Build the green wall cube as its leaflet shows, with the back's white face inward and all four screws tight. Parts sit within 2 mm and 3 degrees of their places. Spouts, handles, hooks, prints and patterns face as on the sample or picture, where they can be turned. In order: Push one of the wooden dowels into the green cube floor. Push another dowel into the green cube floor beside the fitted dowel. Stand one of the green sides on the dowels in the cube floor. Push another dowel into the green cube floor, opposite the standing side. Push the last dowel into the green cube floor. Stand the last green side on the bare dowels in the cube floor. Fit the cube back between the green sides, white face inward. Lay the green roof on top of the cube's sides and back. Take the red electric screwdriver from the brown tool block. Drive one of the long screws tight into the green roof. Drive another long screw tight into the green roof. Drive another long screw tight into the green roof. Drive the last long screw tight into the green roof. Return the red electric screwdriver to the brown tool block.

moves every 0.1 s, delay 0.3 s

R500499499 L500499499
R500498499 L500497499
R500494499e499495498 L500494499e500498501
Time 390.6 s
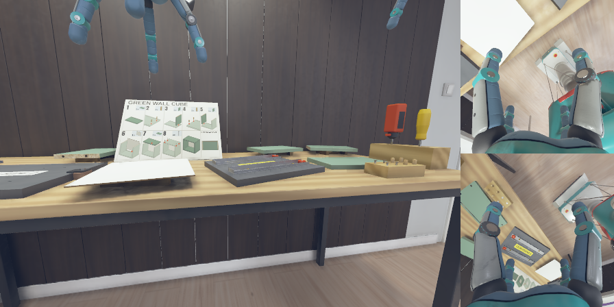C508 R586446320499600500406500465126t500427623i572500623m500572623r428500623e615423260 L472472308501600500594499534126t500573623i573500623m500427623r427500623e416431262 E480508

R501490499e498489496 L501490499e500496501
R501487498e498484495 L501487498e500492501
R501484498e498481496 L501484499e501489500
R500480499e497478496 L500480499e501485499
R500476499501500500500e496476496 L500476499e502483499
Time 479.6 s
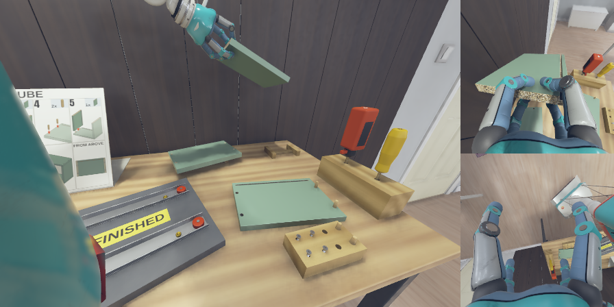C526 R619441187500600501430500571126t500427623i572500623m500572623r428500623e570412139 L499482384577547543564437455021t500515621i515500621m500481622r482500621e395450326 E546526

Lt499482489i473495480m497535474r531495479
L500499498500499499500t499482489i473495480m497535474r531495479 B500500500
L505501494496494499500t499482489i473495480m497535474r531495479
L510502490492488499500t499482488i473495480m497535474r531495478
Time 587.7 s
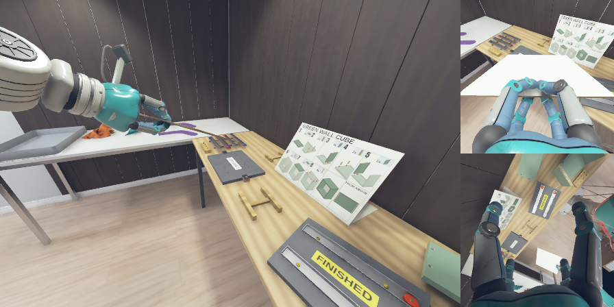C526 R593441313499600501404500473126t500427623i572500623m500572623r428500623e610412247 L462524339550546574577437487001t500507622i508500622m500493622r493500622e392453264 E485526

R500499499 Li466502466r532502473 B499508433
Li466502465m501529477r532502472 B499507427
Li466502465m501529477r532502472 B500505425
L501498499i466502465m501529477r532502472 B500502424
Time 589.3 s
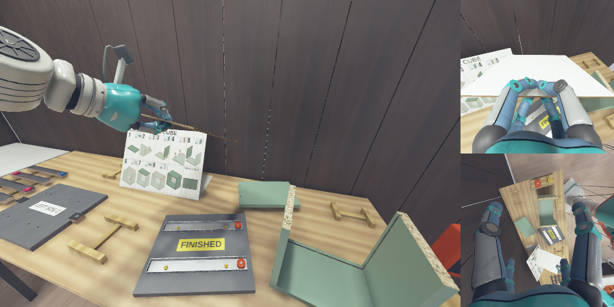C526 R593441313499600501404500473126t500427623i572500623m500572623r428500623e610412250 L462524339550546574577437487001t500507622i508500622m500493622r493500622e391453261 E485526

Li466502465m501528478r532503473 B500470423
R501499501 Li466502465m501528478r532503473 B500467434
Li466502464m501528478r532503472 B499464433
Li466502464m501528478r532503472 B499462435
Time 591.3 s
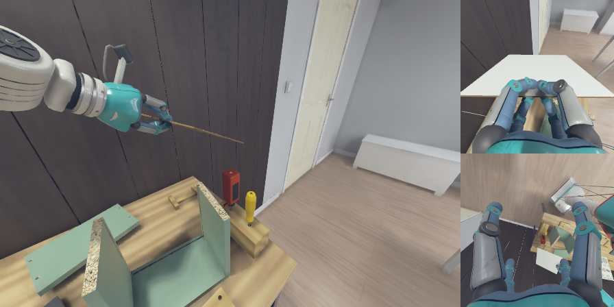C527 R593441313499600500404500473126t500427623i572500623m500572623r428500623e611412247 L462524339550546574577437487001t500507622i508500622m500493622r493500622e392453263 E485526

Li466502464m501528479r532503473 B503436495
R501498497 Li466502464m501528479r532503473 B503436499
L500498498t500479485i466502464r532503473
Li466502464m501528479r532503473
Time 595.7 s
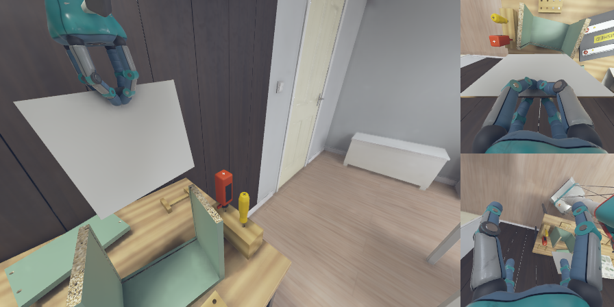C527 R593441313500600500404500473126t500427623i572500623m500572623r428500623e610412247 L452510320505600507501507400001t500507622i508500622m500493622r493500622e410428261 E485526

Li466503463r532503472
Li466503463r532503472
Li466503463r532503472
L501502499500500498500i466503463r532503472
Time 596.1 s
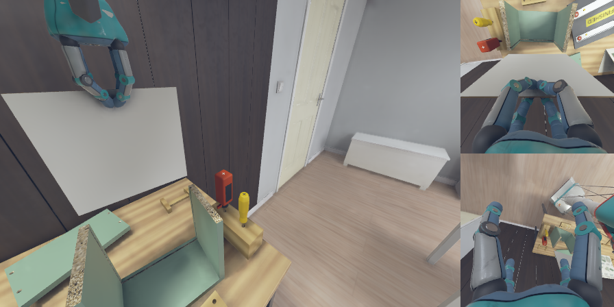C527 R593441313500600500404500473126t500427623i572500623m500572623r428500623e610412247 L451510318495600507486507401001t500507622i508500622m500493622r493500622e413426261 E485526

L502510497499502494500i466503463r532503472e492506501
L502515495499504493500i466503463r532503472
L501514497i466503463r532503472
L499510498500501498500i466503463r532503472
L497504496i466503463r532503472
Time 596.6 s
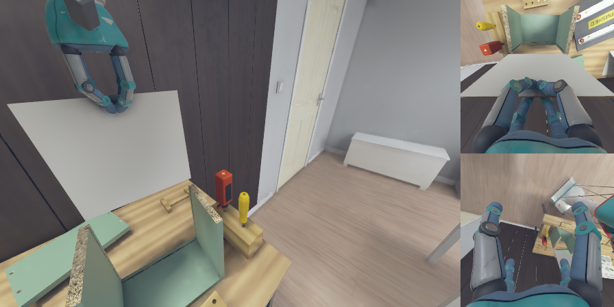C527 R593441313499600500404500473126t500427623i572500623m500572623r428500623e610412247 L452513317501600507485507401001t500507622i508500622m500493622r493500622e412427262 E485526

L495500496i466503463r532503472
L495498499i466503463r532503472
L495499501i466503463r532503472
L496499501i466503463r532503472
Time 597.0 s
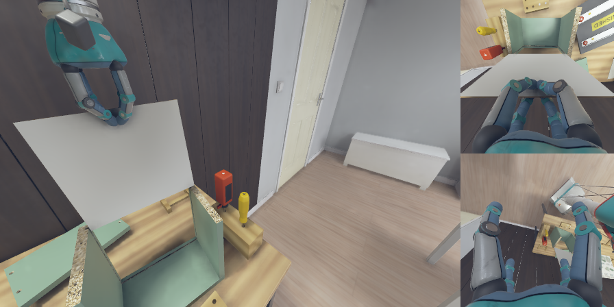C527 R593441313499600500404500473126t500427623i572500623m500572623r428500623e610412247 L451517316504600506484507402001t500507622i508500622m500493622r493500622e409430262 E485526

L497499501i466503463r532503472
L499499499i466503463r532503472
L500499497i466503463r532503472
Li466503463r532503472
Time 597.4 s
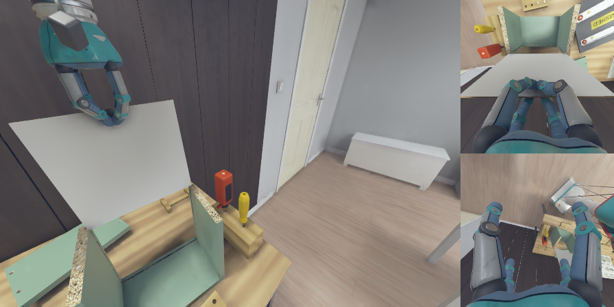C527 R593441313500600500404500473126t500427623i572500623m500572623r428500623e610412247 L449517316504600506484507402001t500507622i508500622m500493622r493500622e408430262 E485526

L500498499i466503463r532503472
Li466503463r532503472
Li466503463r532504472
L500499499i466503463r532504472
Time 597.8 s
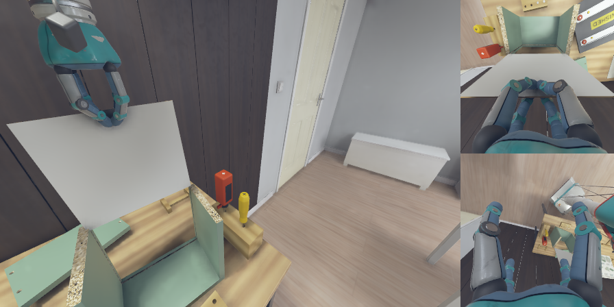C527 R593441313500600500404500473126t500427623i572500623m500572623r428500623e610412247 L449518316504600506484507402001t500507622i508500622m500493622r493500622e408430262 E485526

L500501499i466503463r532504472
L500502499i466503463r532504472
L500502499i466503463r532504472
L500501498i466503463r532504472
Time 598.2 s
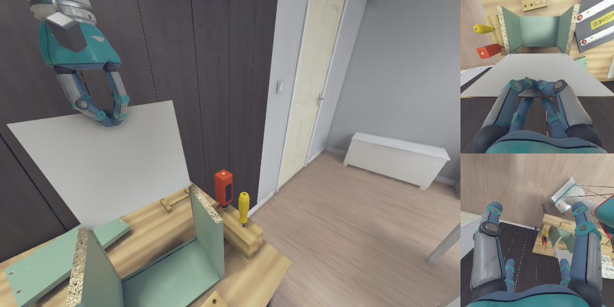C527 R593441313500600500404500473126t500427623i572500623m500572623r428500623e610412247 L449518316504600506484507402001t500507622i508500622m500493622r493500622e407430262 E485526

L500500497500501501500i466503463r532504472
L501500498i466503463r532504472
L503501500499500501500i466503463r532504472
L503501502i466503463r532504472
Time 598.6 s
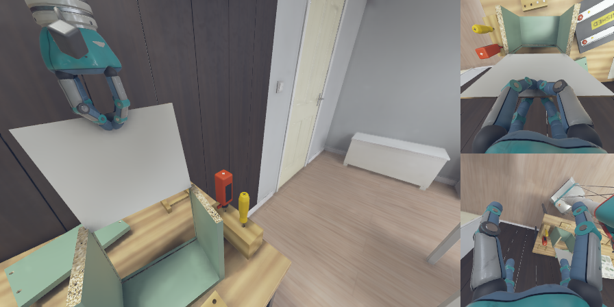C527 R593441313500600500404500473126t500427623i572500623m500572623r428500623e610412247 L449519316504600506483507402001t500507622i508500622m500493622r493500622e407431262 E485526

Li466503463m500527480r532504472
Li466503463r532504472
Li466503463r532504472
Li466503463r532504472
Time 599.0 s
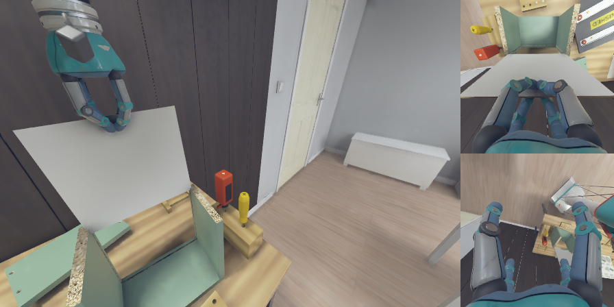C527 R593441313500600500404500473126t500427623i572500623m500572623r428500623e610412247 L449520316503600505483506402001t500507622i508500622m500493622r493500622e409432263 E485526

L501501500500500501500i466503463r532504472
L503508501499500502500i466503463r532504472
L504513501498500502500i466503463r532504472
L505515501498500502500i466503463r532504472e512508509
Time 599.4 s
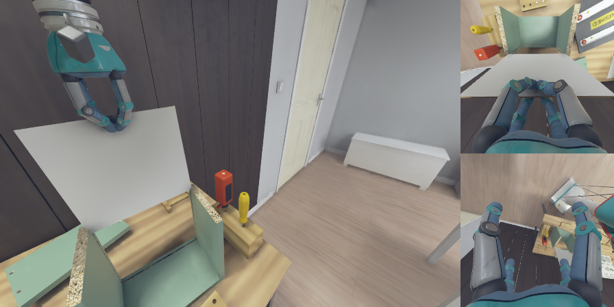C527 R593441313500600500404500473126t500427623i572500623m500572623r428500623e610412247 L449520316502600505483506402001t500507622i508500622m500493622r493500622e409432263 E485526

L504518501499500502500i466503463r532504472
L503523501i466503463r532504472
L502528500500500501500i466503463r532504472
L500531500i466503463r532504472
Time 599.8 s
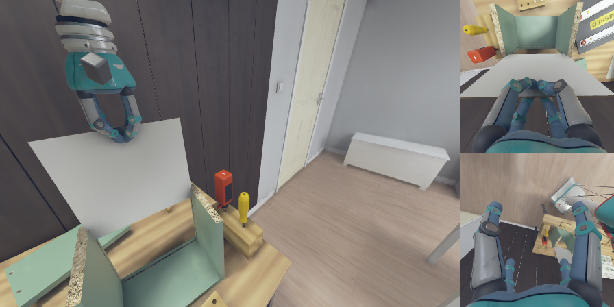C527 R593441313500600500404500473126t500427623i572500623m500572623r428500623e610412247 L451526317500600503483503401001t500507622i508500622m500493622r493500622e412435266 E485526

L500532499i466503463r532504472
L500531499i466503463r532504472
L500530499i466503463r532504472e508519509
L500531499i466503463r532504472
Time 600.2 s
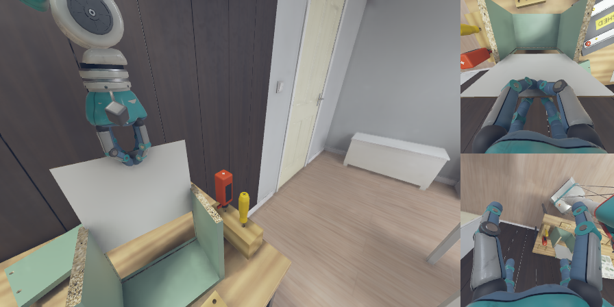C527 R593441313500600500404500473126t500427623i572500623m500572623r428500623e610412247 L452538318498600502483502401001t500507622i508500622m500493622r493500622e415441271 E485526

L500531499i466503463r532504472
L500531499i466503463r532504472
L500530500i466503463r532504472
L500528499i466503463r532504472e501525505
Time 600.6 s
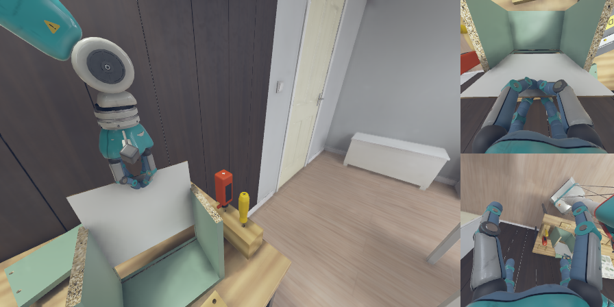C527 R593441313499600500404500473126t500427623i572500623m500572623r428500623e610412247 L452553318499600502483502401001t500507622i508500622m500493622r493500622e417450274 E485526

L500522499i466503463r532504472e497523503
L500513499i466503463r532504472
L500507499i466503463r532504472
L501504500i466503463r532504472
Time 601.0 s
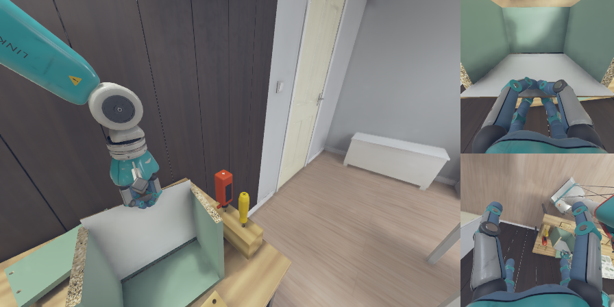C527 R593441313500600500404500473126t500427623i572500623m500572623r428500623e610412247 L452565318499600502483502401001t500507622i508500622m500493622r493500622e419461277 E485526

L501503499i466503463r532504472
L500501499i466503463r532504472
Li466503463r532504472
Li466503463r532504472
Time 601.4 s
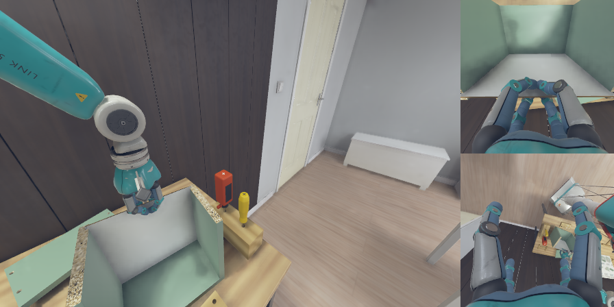C527 R593441313499600500404500473126t500427623i572500623m500572623r428500623e610412247 L452571318499600503483502401001t500507622i508500621m500493622r493500622e418465277 E485526

Li466503463r532504472
Li466503463r532504472 E506501
Li466503463r532504472 E528504
Li466503463r532504472 E560509
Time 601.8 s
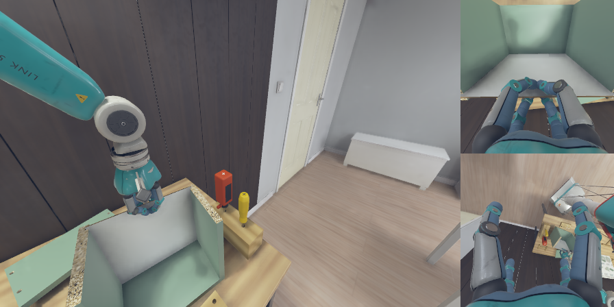C527 R593441313499600501404500473126t500427623i572500623m500572623r428500623e610412247 L452571318499600503483503401001t500507622i508500621m500493622r493500622e418466278 E485526

Li466503463r532504472 E594515
Li466503463r532504472 E620519
Li466503463r532504472 E632521
Li466503463r532504472 E628520
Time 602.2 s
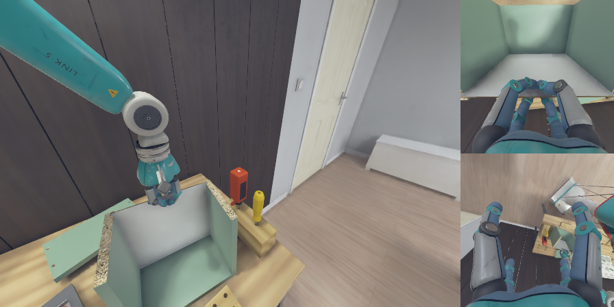C528 R605441299500600501401500487126t500427623i572500623m500572623r428500623e612411231 L465570324499600503469502405001t500507622i508500621m500493622r493500622e426465289 E493528

Li466503463r532504472 E609517
Li466503463r532504472 E576512
Li466503463r532504472
Li466503463r532504472
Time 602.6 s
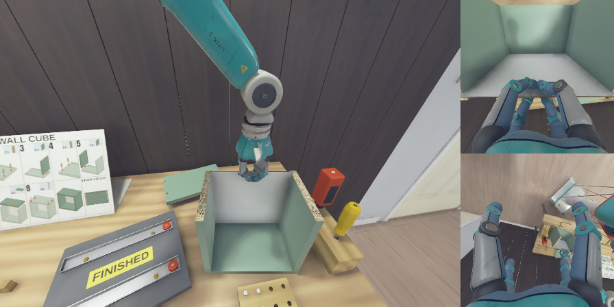C533 R626439234500600501409500541126t500427623i572500623m500572623r428500623e597409172 L520568328501600503424502435001t500507622i508500621m500493622r493500622e468463318 E525533

Lt500480484r531500472
hold
hold
Lt500480485
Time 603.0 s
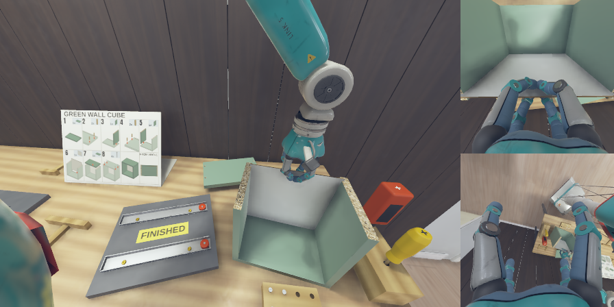C534 R625438210500600501418500558126t500427623i572500623m500572623r428500623e584409154 L539568322501600503413502450001t500507622i508500621m500493622r493500622e486463322 E536534

hold
L500499500
hold
Lt500481485
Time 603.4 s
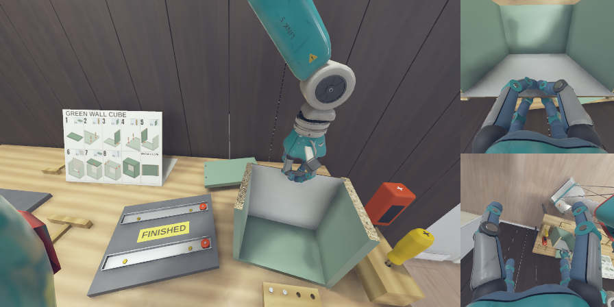C535 R625438209500600501419500558126t500427623i572500623m500572623r428500623e584409154 L539568322501600503413503451001t500507621i508500621m500493622r493500622e487463322 E536534

hold
Li467500463
Lr530500473
hold
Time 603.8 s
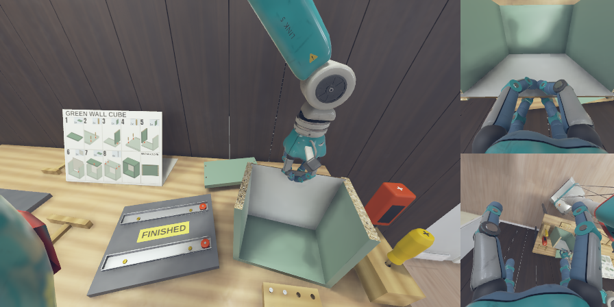C535 R625438209500600501419500558126t500427623i572500623m500572623r428500623e584409154 L539568322501600503413502451001t500507621i508500621m500493622r493500622e487463322 E536534

hold
hold
hold
hold
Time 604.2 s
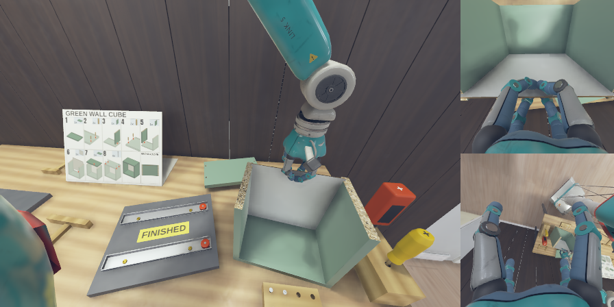C535 R625438209500600501419500558126t500427623i572500623m500572623r428500623e584409154 L539568322501600503413502451001t500507621i508500621m500493622r493500622e487463322 E536534

hold
Lt500485489i471500473m500522485r525500480
Lt500495496i488500491m500509495r509500494
L499500500t500502499i502500500m500499500r498500500
